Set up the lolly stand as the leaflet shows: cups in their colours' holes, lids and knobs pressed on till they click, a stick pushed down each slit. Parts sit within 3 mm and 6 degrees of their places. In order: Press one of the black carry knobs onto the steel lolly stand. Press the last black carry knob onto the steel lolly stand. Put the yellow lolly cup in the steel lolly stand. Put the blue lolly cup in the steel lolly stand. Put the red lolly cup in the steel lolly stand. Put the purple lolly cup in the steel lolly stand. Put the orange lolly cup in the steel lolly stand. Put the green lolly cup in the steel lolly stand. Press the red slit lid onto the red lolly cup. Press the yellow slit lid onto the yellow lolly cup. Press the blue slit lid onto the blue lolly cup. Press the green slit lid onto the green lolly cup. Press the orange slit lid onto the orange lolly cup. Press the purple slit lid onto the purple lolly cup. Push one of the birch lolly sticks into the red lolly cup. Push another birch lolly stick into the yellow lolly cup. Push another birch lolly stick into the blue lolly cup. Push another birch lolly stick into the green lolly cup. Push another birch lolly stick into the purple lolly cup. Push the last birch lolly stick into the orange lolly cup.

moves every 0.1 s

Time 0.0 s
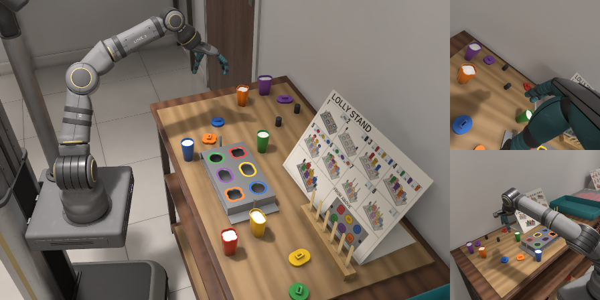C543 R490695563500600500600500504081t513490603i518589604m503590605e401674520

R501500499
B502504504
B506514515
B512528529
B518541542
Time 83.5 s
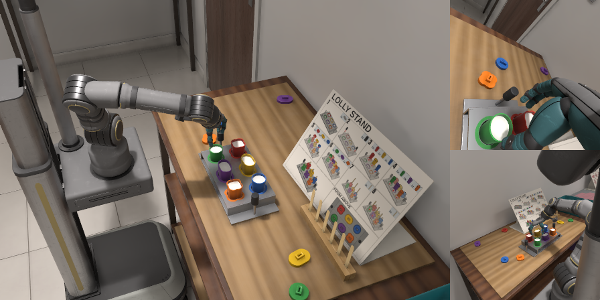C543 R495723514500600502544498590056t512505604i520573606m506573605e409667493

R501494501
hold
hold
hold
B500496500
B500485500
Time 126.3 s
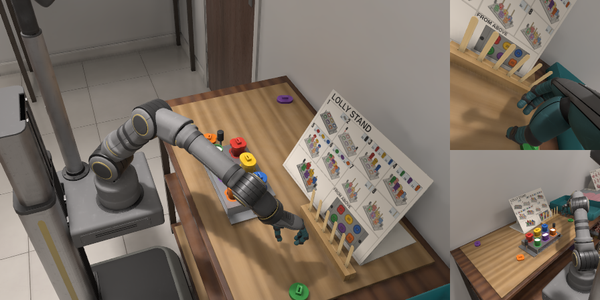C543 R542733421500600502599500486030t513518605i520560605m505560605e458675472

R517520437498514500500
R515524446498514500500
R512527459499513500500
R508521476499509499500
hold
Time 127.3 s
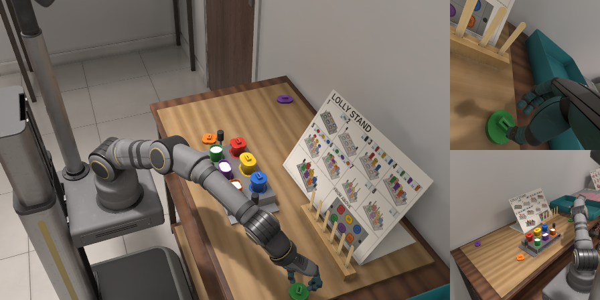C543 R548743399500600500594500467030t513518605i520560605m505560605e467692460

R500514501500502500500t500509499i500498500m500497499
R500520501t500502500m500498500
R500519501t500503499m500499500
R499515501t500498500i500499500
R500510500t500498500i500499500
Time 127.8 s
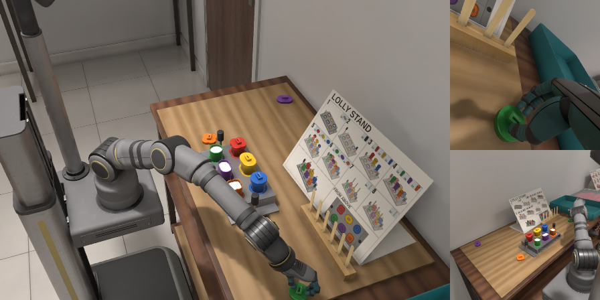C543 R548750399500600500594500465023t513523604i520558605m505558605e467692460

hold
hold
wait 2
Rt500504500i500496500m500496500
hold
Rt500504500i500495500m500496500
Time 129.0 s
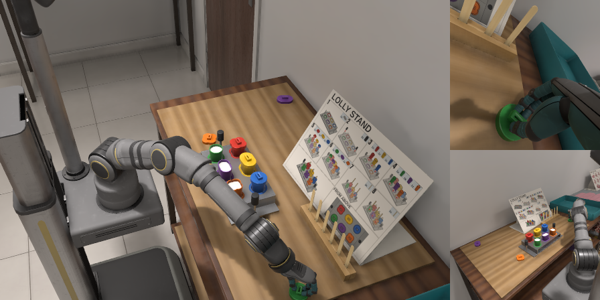C543 R548751399500600500594500465012t513526605i520550606m505550605e467693460

Rt501509497i499496498m500498498
Rt502516495i499493497m500496497
R500492502t502517494i499492497m500494497
R498478504500498500500t502515495
R494464513500495500500
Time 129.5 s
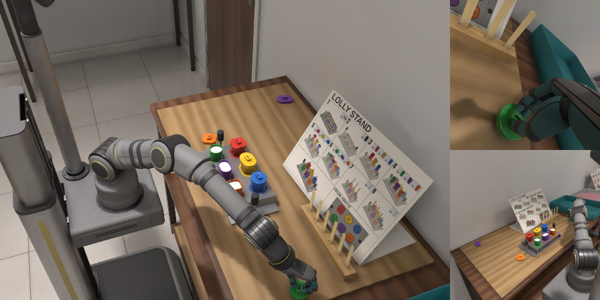C543 R547748400500600500594500466009t513528604i520550605m506550604e467692461

R487456526500493500500t501514495
R481457540500491500500
R477463550500490500500
R474469555500490500500
R473475558500490501500
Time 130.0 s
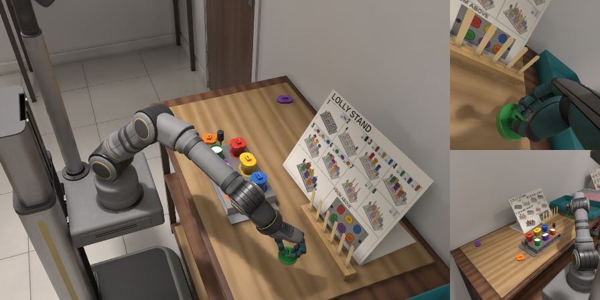C543 R540732417501600499598499478009t512528604i520549605m506550604e457675471

R472479560501490501500
R471482561501491501500
R471484561501491501500
R471486562500491501500
R471488562500491501500
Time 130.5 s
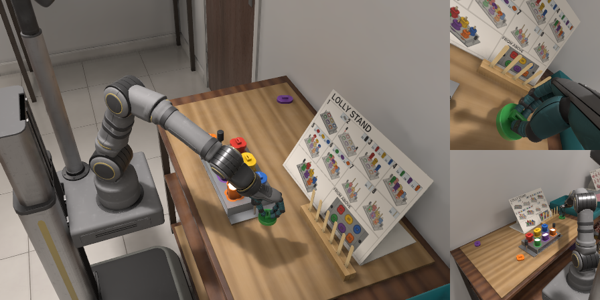C543 R528725442501600499600499491009t512528604i520549605m506550604e440662482

R471490562500491501500
R471491562501491501500
R470493562501490501500
R471494562501490501500
R471495562500491501500
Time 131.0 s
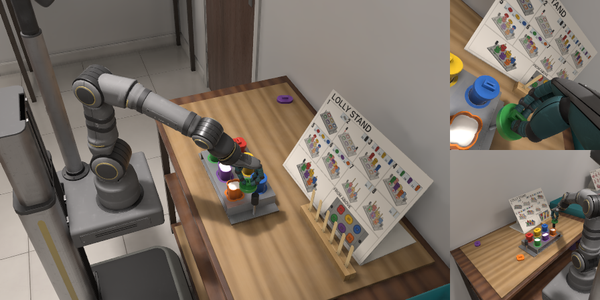C543 R516722467501600500600499504009t512528604i520549605m506550604e420658488

R471496562500491501500
R471497563500491500500
R470499562501490500500
R471500562501490500500
R471502561501490501500
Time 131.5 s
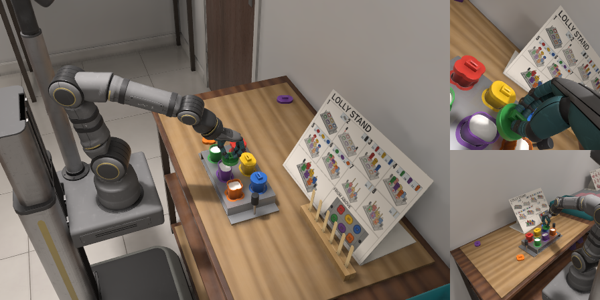C543 R505721493501600500598499517009t512528604i520549605m506550604e403660490

R472504561500489501500t503514495i499493498m499493497
R474508556500489501500
R478513548500489501500
R484513534501491501500
R492509519
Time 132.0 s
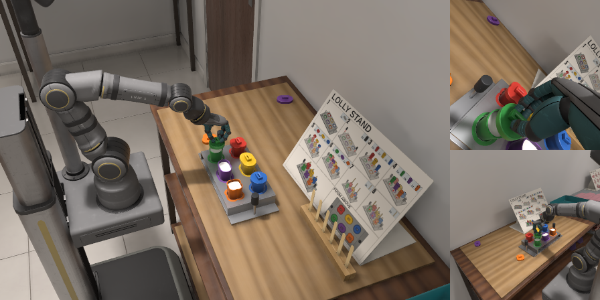C543 R495725513500600500595500531009t513528604i521550605m506550604e396662490

R497504507501497500500
hold
hold
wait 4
R502500499
hold
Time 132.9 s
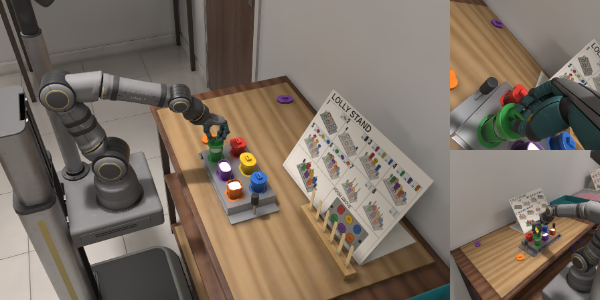C543 R495726514501600500594499533009t513528604i521550605m506550604e396662489

hold
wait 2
R500502499500500499500
R499504499501500499500
R499506499
R500506499
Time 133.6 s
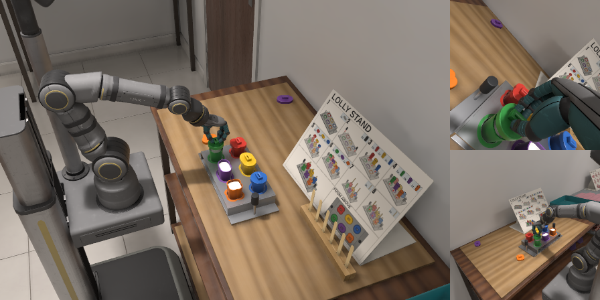C543 R495726514502600501594498533009t513528604i521550605m506550604e395662489

R501507499t501514495i498492497
R501506500
R501506500
R500506500
R501507500
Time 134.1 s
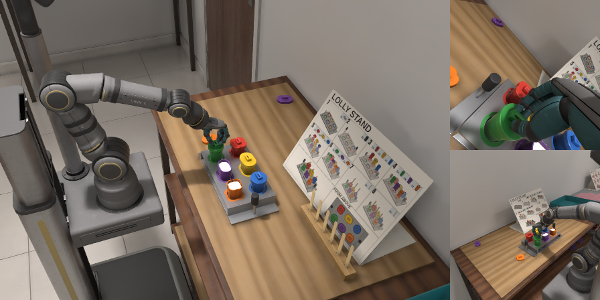C543 R495729514501600501594498533009t513528604i520550605m506550604e396662488

R501507500
R501507500
R500506499
R501506499
R501506499
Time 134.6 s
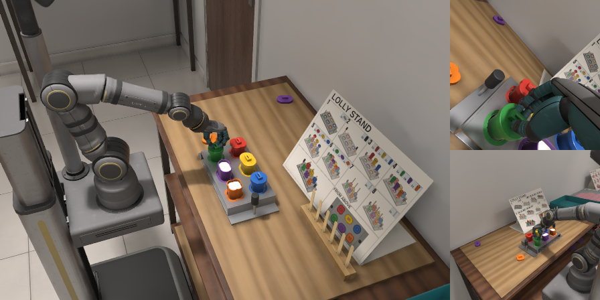C543 R495732514502600501594498533009t513528604i520550605m506550604e397662488

R501506500
R501507500500500500500
hold
R500507500
hold
R502500500
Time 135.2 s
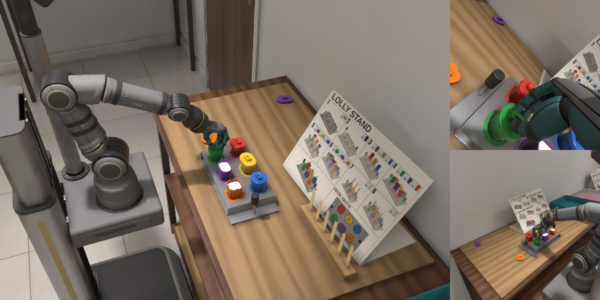C543 R495732514502600501594497533009t513528604i520550605m506550604e397662488

R501500500
hold
hold
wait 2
R500500499
R500499499
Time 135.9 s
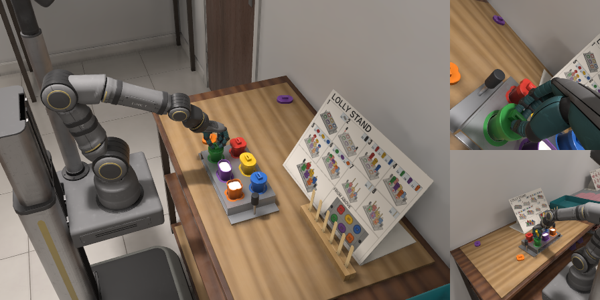C543 R495732514502600501594498533009t513528604i520550605m506550604e397662488

hold
R501499500
hold
hold
Rt500507498i499496499m500497499
Rt501500500i500499500m500499500
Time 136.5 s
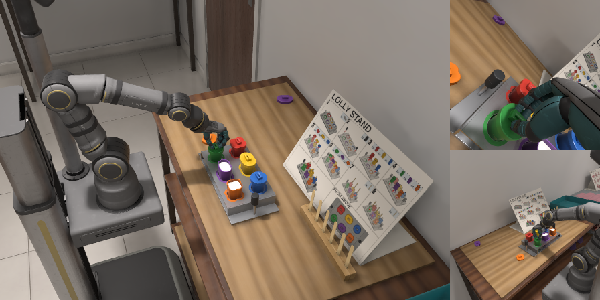C543 R495732514502600501594498533009t513528604i520550605m506550604e397662488

Rt500499500i500501500m500501500
Rt500499500i500502500m500502500
Rt500499500i500503500m500503500
Rt500498500i500503500m500503500
Rt500493500i500508500m500507500
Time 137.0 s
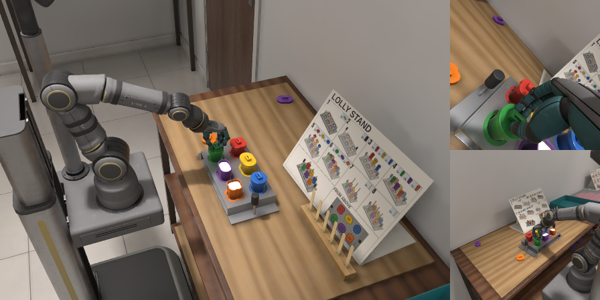C543 R495732514502600501594498533015t513525604i520553605m506553605e397662488

hold
Rm500505500
hold
hold
hold
R500494501500501500500
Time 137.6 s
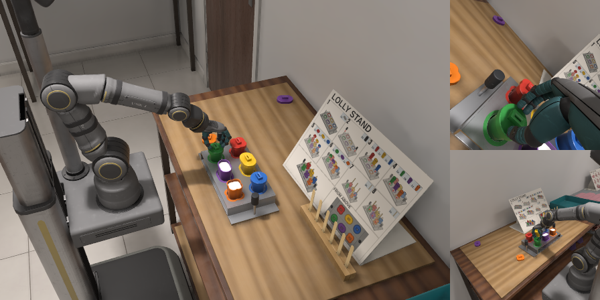C543 R495732514502600501594498533028t513519604i520560605m506560605e397662488

R500482504500503500500
R498476516500508500500
R495478535499514501500
R491490552499519501500
R489504563499522501500
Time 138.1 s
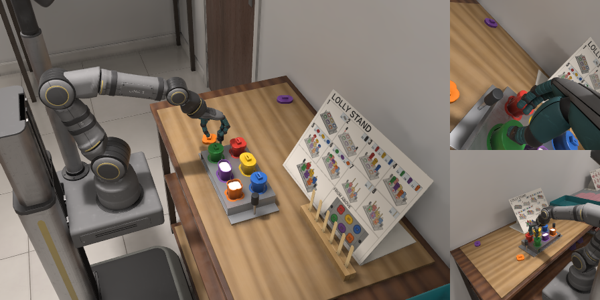C543 R493725523501600500598499521028t513519604i520560605m506560605e394663494

R488518564500522501500
R489532562501522501500
R491541552501519501500
R493547537501515500500
R496540522501510500500
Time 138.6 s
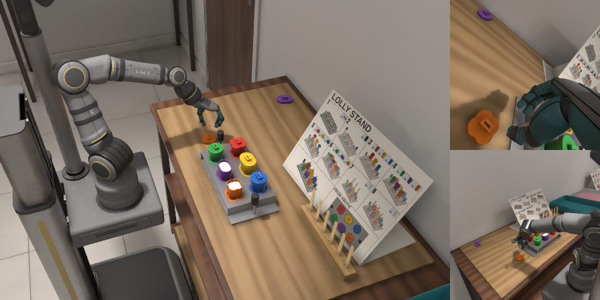C543 R489737546500600499600500491028t513519604i520560605m506560605e398664509

R498526510
hold
hold
hold
hold
Re504497496
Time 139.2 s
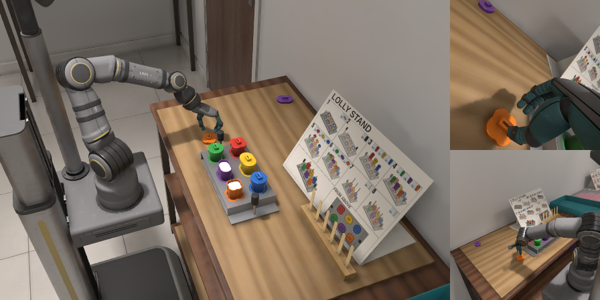C543 R489743549500600500599500487028t513519604i520560605m506560605e400665514

Re512492488
Re520488480
Re525487475
Re527488474
Re528490475
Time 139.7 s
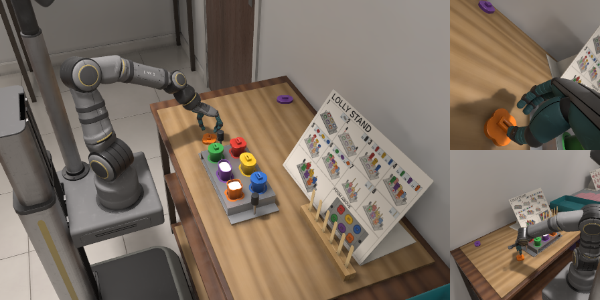C543 R489743549500600500599500487028t513519604i520560605m506560605e407661506

Re527492477
Re524494481
Re519496485
Re515498489
hold
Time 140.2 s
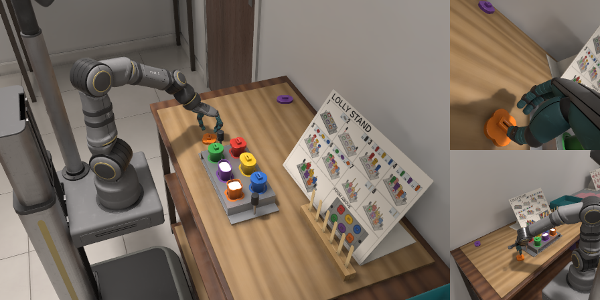C543 R489743549500600500599500487028t513519604i520560605m506560605e416659498

Re509499493
hold
Re508499494
hold
hold
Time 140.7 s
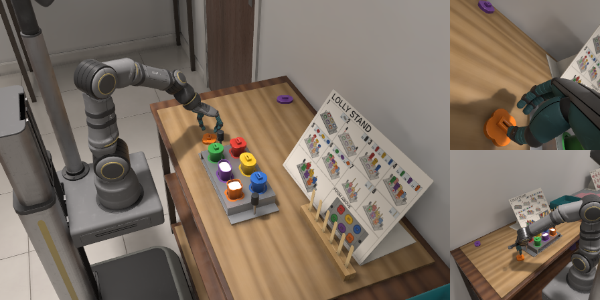C543 R489743549500600500599500487028t513519604i520560605m506560605e419658496

Re505500497
hold
hold
Re504500497
hold
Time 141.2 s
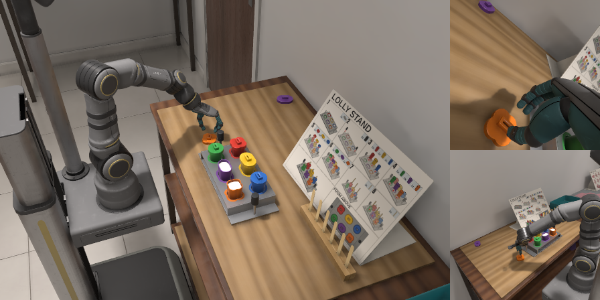C543 R489743548500600500599500487028t513519604i520560605m506560605e420658495

R500502500t500503500i500496500m500497500
R500508499t500504500i500495500m500496500
R500515500t500504500i500495500m500496500
R500520500t500503500i500495500m500496500
R500520500501500501500t500503500i500495500m500496500
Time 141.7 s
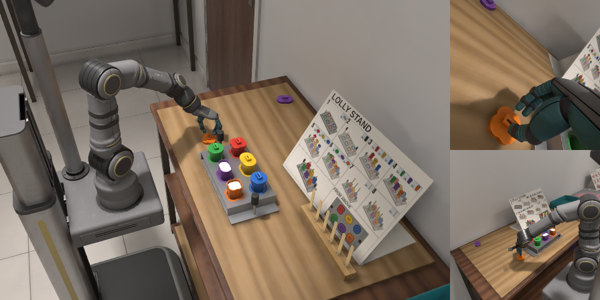C543 R489747549500600500599500487019t513523604i520554605m506555605e422658496

R501515499t500503500i500495500m500496500
R501510499t500503500i500494500m500496500
Rt500503501i500494500m500496501
Rt500498500i500499499m500496500
Ri499500499m500495500
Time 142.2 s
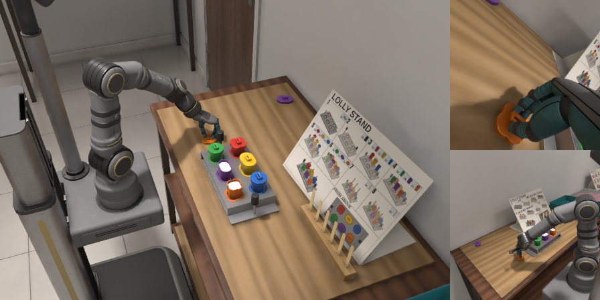C543 R489751549500600501599500487012t513525605i521548606m506550606e424659498

Rt500503499i499497499m500499499
Rt501511498i499494499m499498499
R500497500t501518496i499491498m499496498
R500482498t502520494i498491497m499494497
R499465495500498500500t502518494i498490496m500493496e488498477
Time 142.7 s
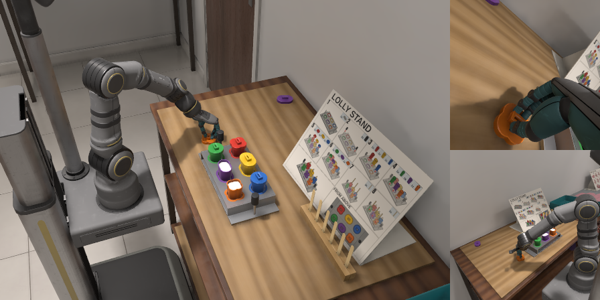C543 R489750549499600500599501487009t513526605i521547606m505549605e423659497

R497448486500497499500m500492496e481498460
R493442475500494500500
R492444461500493500500m499493497
R492451450500492501500
R494460440499491500500
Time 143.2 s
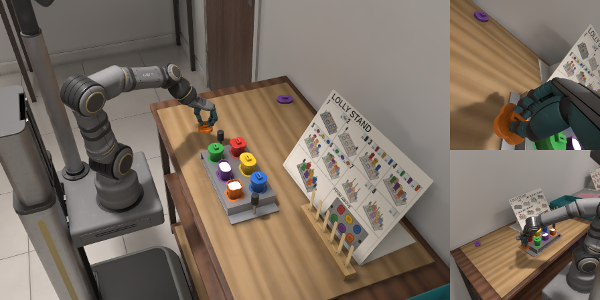C543 R486729538500600501600500494009t513526605i521547606m506549605e413660477

R498469434499491500500
R503479430499490500500e472532442
R508486429499490500500e481537443
R515493429499490500500e492541444
R521498429499490500500e497539453
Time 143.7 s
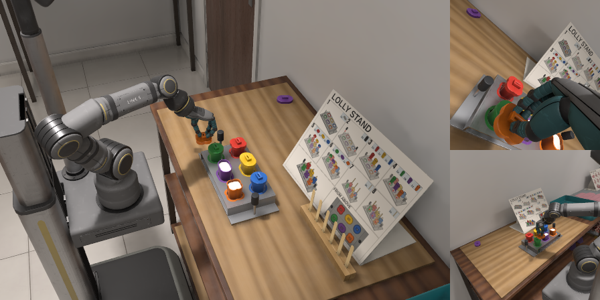C543 R487719510501600501600499509009t512526605i521547606m505549605e403673452

R528503431499490501500e500533464
R534507434499489500500e504526474
R540510439499489500500e512520480
R544513444499489499500t503517494i497489496e520517482
R543516453498490499500e525514485
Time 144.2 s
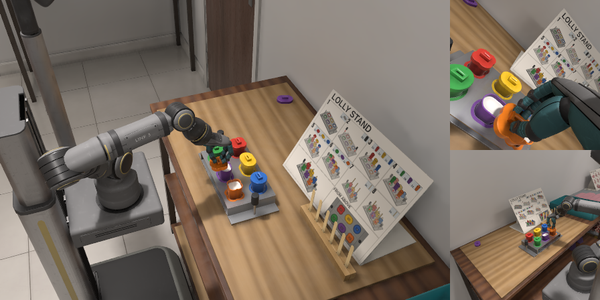C543 R499722484500600501597500524009t513526605i521547606m505549605e406684439

R537516464498491499500
R524512479
R513506490499497499500
hold
hold
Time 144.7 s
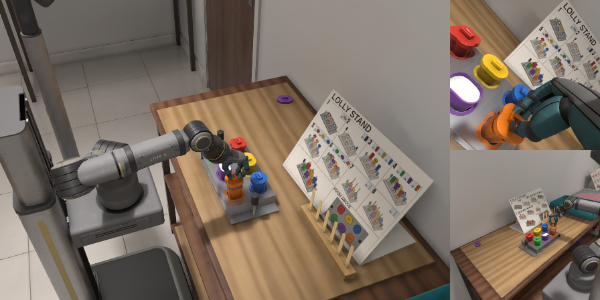C543 R509726475500600500595500533009t513526605i521547606m505549605e412688436

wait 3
R500499500
hold
R500499501
Ri497488495m500494498
hold
hold
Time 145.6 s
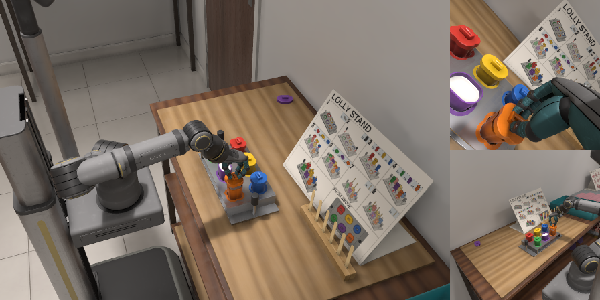C543 R509726475500600500595500532009t513526605i521546606m506549606e412688436

hold
R501501500500504500500
R502503500500510499500
R502506501500512499500
R501507501500509499500t504517495m499493497
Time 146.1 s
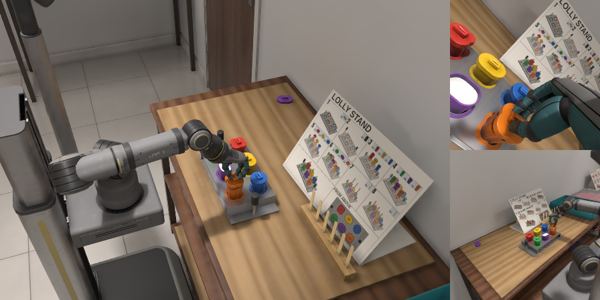C543 R509727475501600500597499525009t513526605i521546606m506549606e411685438

R501507501
R500507500
R501506500
R501507500
R501507500t504518494i496488494m499494497
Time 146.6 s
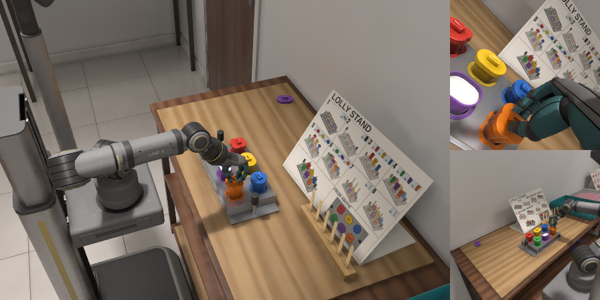C543 R509730475502600500598499521009t513526605i521546606m506548606e410684439

R501507500
R500507500
R500507500
R500506500
R501507500
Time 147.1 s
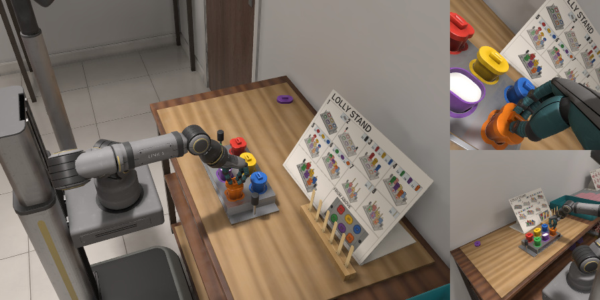C543 R509732475502600500598498521009t513526605i521546605m506548605e410684439

hold
R501507500
R501500500
hold
hold
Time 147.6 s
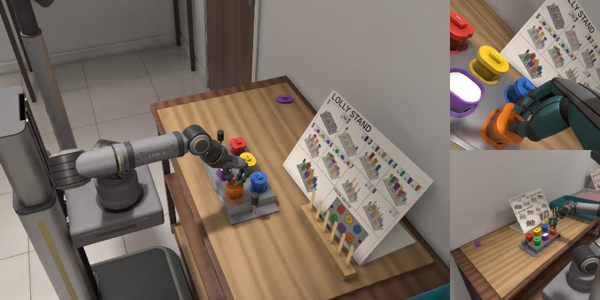C543 R509732475501600500598499521009t513526605i521547605m506548605e410683439

hold
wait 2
R500500501
R500499501
hold
hold
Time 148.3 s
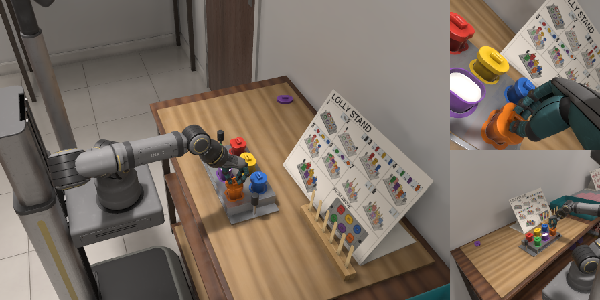C543 R509732475501600500598499521009t513526605i521547605m506548605e410683439

R501499500
hold
hold
hold
Rt502509498i498493498m500497499
Rt499500500i500499500m500499500
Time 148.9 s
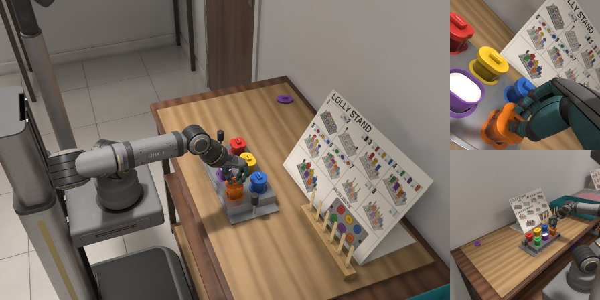C543 R509732475502600500598499521009t513526605i521547605m506548605e410683439

Rt500499500i500501500m500501500
Rt500499500i500502500m500502500
Rt501499500i500502500m500503500
Rt501498500i500503500m500503500
Rt500495499i500508499m500507499
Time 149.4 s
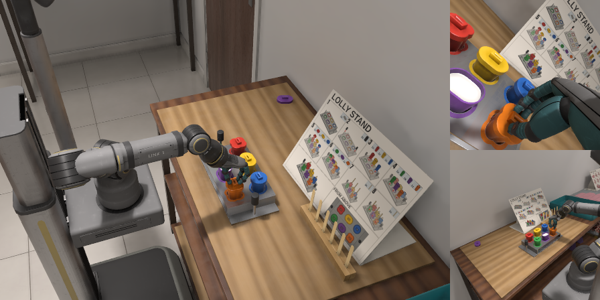C543 R509731475502600500598499521015t514523605i521550606m506552606e410683439

Rt499497499
Ri499506500m500504500
Rt499500500
R501494500t500501500
R500484500
